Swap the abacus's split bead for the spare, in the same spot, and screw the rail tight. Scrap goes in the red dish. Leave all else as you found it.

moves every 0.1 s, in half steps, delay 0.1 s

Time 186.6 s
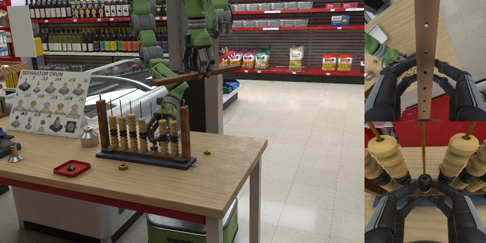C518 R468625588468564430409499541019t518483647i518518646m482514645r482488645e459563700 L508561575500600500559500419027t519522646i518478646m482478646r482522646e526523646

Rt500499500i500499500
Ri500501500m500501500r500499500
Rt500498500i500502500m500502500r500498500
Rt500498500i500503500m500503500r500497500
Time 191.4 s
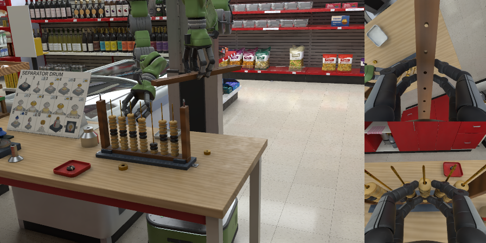C518 R447601594469564430409500541023t518480647i518519647m482511645r482487644e450565714 L508561575500600500559500419027t519522646i518478646m482478646r482522646e526523646

hold
hold
R500478503
R499458501
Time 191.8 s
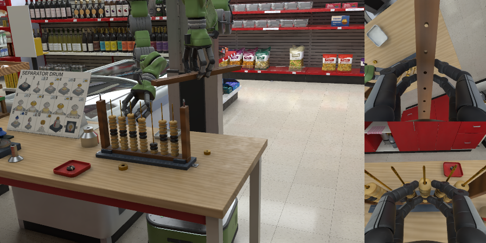C518 R448601594469564430409500541023t518480647i518519647m482511645r482487644e450565713 L508561575500600500559500419027t519522646i518478646m482478646r482522646e526523646

R499448501
R499448501
R500446503
R501450501
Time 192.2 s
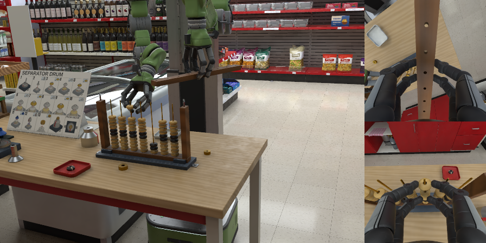C518 R448591594469564430409500541023t518480647i518519647m482511645r482487644e451563713 L508561575500600500559500419027t519522646i518478646m482478646r482522646e526523646

R506460500
R514472496
R535482485
R555492477
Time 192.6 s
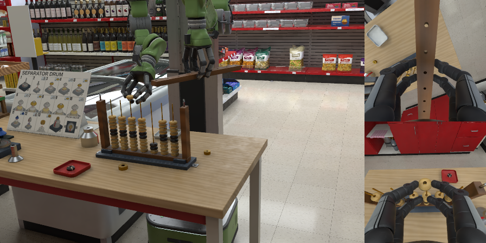C518 R449583594469564430409500541023t518480647i518519647m482511645r482487644e451561710 L508561575500600500559500419027t519522646i518478646m482478646r482522646e526523646

R568500472
R569504470
R554504478
R535504488
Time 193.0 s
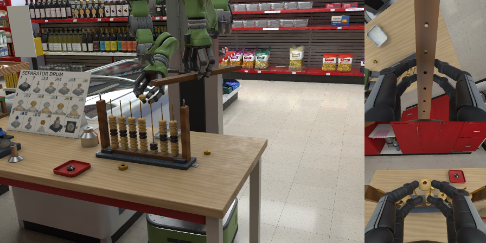C518 R462582587468564430409499541023t518480647i518519647m482511645r482487644e457559702 L508561575500600500559500419027t519522646i518478646m482478646r482522646e526523646

R515500498
hold
hold
hold
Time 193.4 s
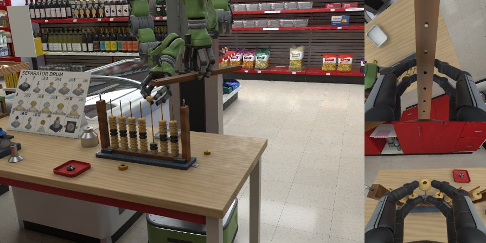C518 R467583585468564430409499541023t518480647i518519647m482510645r482487644e459558700 L508561575500600500559500419027t519522646i518478646m482478646r482522646e526523646

R497502503499500499500
R499506504
R499506504
R500506503
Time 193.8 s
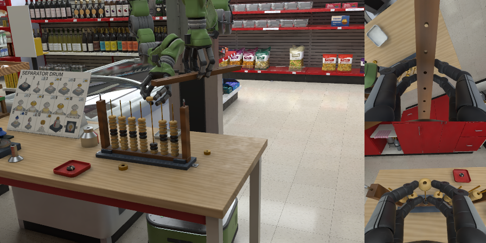C518 R467584586469564430409500541023t518480647i518519647m482510645r482487644e459558700 L508561575500600500559500419027t519522646i518478646m482478646r482522646e526523646

R499506504
R499508504t500506498i500492498
R499510501
R499514501
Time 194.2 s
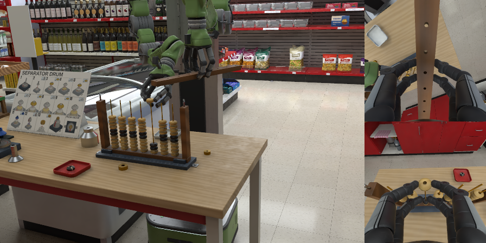C518 R467586586469564430409500541023t518480647i518519647m482510645r482487644e459559701 L508561575500600500559500419027t519522646i518478646m482478646r482522646e526523646

R500520503
R499530504
R499532504
R499530504
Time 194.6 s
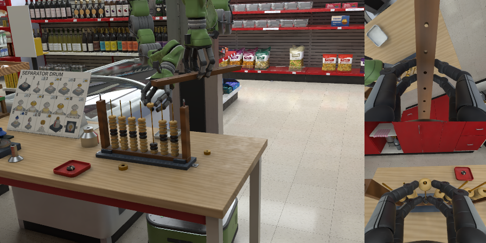C518 R467590586469564430409500541023t518480647i518520647m482510645r482487644e458559701 L508561575500600500559500419027t519522646i518478646m482478646r482522646e526523646

R500524503
R500520506
R502512507
R502512510
